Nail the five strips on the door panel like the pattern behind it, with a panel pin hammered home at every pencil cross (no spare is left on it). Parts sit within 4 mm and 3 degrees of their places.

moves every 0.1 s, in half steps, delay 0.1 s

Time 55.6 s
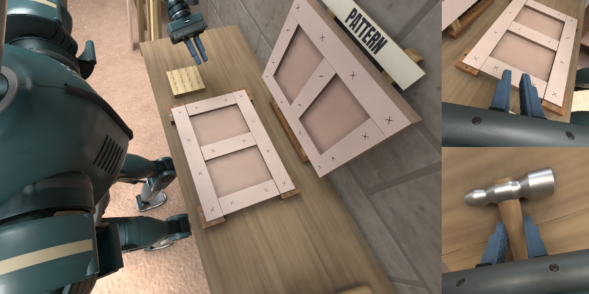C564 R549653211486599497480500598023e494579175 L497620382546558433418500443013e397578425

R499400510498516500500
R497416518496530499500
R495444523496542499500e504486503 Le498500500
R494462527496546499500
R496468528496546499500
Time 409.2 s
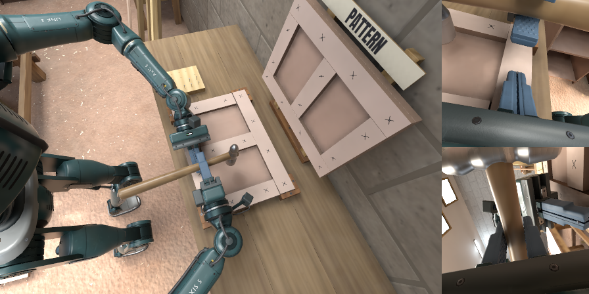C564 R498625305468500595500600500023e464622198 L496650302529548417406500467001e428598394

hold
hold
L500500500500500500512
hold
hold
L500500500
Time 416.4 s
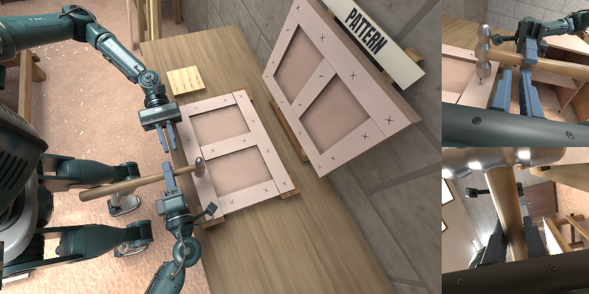C564 R476623300468501595501600499023e455618184 L477632311533517407406499466013e401609408

hold
hold
R482436487514490486500
R471406480519482480500
R499554508488496512500
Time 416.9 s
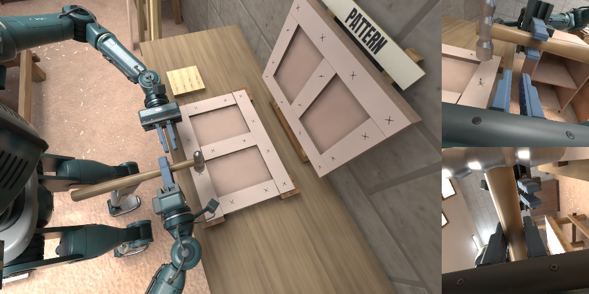C564 R474614298463496593506600507023e455616182 L477632310533517407406499466013e401609408

R528694534460512543500
R507552509492502511500
R476348472531490464500
R491464493503498490500 L496498499
R520654527467510532500
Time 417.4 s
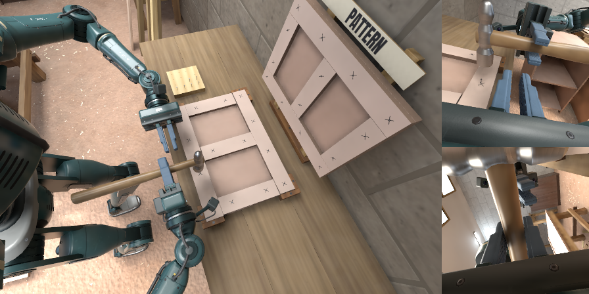C564 R473614298461497592506600506023e455618184 L477632310533517407406500466013e401609408

R509548509493502509500
R476350472533490466500
R489462492505498491500
R520656527467510534500
R509548509492502511500
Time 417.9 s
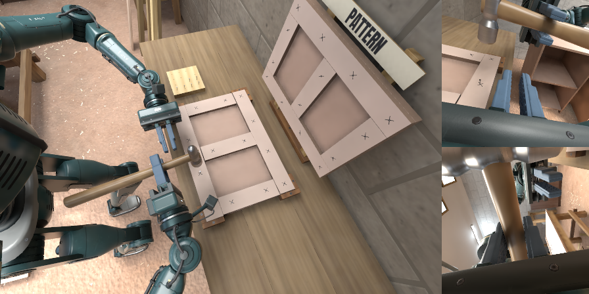C564 R474626300464502593498600497023e455621187 L476632310533517407406500466013e401609408

R476346472533490464500
R489460490505498491500
R520656527467510534500
R509546507493502509500
R476350472533490466500
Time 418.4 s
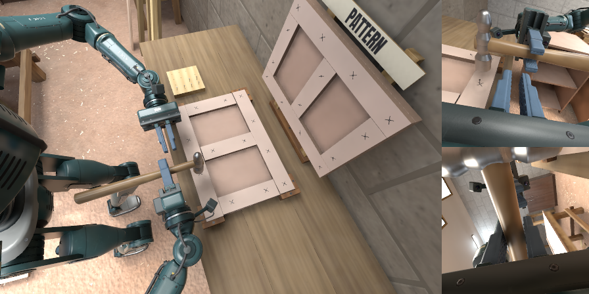C564 R476635302465504594491599492025e455621186 L477632310533517407406499466013e401609408

R489460492507498491500
R520654527467510534500
R509546507492502511500
R478352473531490466500e504462470
R489462492505498491500
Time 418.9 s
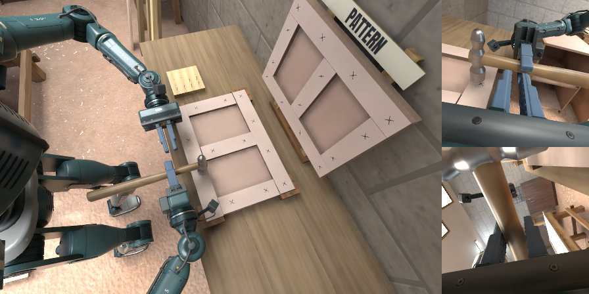C564 R475624300463499593498600500024e455618184 L477632311533517407406499466013e401609408

R518652527467510532500
R509548509492502511500
R478350473531488466500
R489460490505498491500
R520654527467512534500
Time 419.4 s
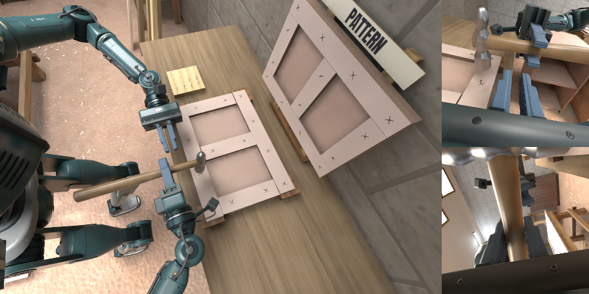C564 R473615298461497592506600506023e455618184 L477632310533517407406500466013e401609408

R509546507495502509500
R476348472533488464500
R489458492505496491500
R522654529465512535500
R523598525472510530500
